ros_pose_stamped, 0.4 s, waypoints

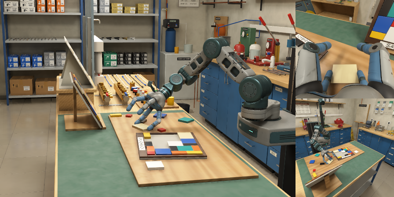R 656 -89 70, 77 32 -54, -8 -80 -59, 118, tips 0 -65 158, 60 0 158, 0 72 157, -72 0 157. Base. Camera 1061 1698 563, -24 -95 -22, -97 24 1
pose: {position: {x: 0.6560, y: -0.0889, z: 0.0702}, orientation: {x: -0.862, y: 0.170, z: -0.397, w: 0.264}}
gripper: {position: 0.1183}
thumb: {thumb_x: 0.0000, thumb_y: -0.0649, thumb_z: 0.1580}
index: {index_x: 0.0600, index_y: 0.0000, index_z: 0.1583}
middle: {middle_x: 0.0000, middle_y: 0.0724, middle_z: 0.1573}
ring: {ring_x: -0.0720, ring_y: 0.0000, ring_z: 0.1573}
base: {forward: 0.0000, left: 0.0000, turn_left: 0.000}

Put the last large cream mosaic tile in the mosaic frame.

pose: {position: {x: 0.6567, y: -0.0888, z: 0.0745}, orientation: {x: -0.861, y: 0.171, z: -0.398, w: 0.266}}
gripper: {position: 0.1077}
thumb: {thumb_x: 0.0000, thumb_y: -0.0693, thumb_z: 0.1575}
index: {index_x: 0.0690, index_y: 0.0000, index_z: 0.1576}
middle: {middle_x: 0.0000, middle_y: 0.0666, middle_z: 0.1572}
ring: {ring_x: -0.0668, ring_y: 0.0000, ring_z: 0.1580}
